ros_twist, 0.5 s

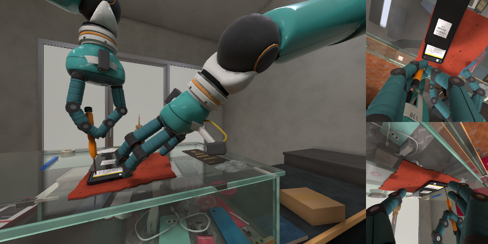R 439 -64 46, 56 46 -69, -64 77 0, 85, tips 0 -51 145, 12 51 147, -12 51 147. L 463 24 98, -1 1 -100, 37 -93 -1, 0, tips 0 4 144, 12 -6 147, -12 -4 145. Base. Head -22 0. Camera 192 -34 113, 92 -38 0, -38 -92 0

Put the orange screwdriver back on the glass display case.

right_twist: {linear: {x: 0.000, y: 0.000, z: 0.000}, angular: {x: 0.00, y: 0.00, z: 0.00}}
right_gripper: {position: 0.085}
right_thumb: {thumb_x: 0.000, thumb_y: 0.000, thumb_z: 0.000}
right_index: {index_x: 0.000, index_y: 0.000, index_z: 0.000}
right_middle: {middle_x: 0.000, middle_y: 0.000, middle_z: 0.000}
left_twist: {linear: {x: 0.004, y: 0.009, z: -0.002}, angular: {x: 0.01, y: 0.00, z: 1.98}}
left_gripper: {position: 0.000}
left_thumb: {thumb_x: 0.000, thumb_y: 0.000, thumb_z: 0.000}
left_index: {index_x: 0.000, index_y: 0.000, index_z: 0.000}
left_middle: {middle_x: 0.000, middle_y: 0.000, middle_z: 0.000}
cmd_vel: {linear: {x: 0.000, y: 0.000}, angular: {z: 0.000}}
head: {pan: 0.00, tilt: 0.00}
